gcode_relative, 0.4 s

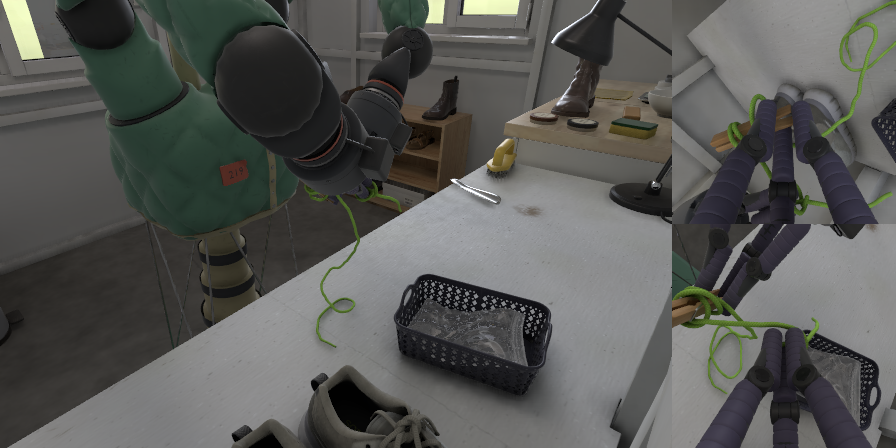R 566 -115 237, -25 74 -63, 36 67 65, 4. L 497 -96 202, 0 -71 -71, 0 71 -71, 14. Camera 877 -496 440, -60 65 -47, 74 67 -2

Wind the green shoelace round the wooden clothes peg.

T1 G91 G1 X-53.0 Y14.8 Z32.2 A-7.0 B-8.9 C-7.3 S0.4
T2 G91 G1 X-0.1 Y0.4 Z0.2 A0.0 B0.0 C0.0 S0.0
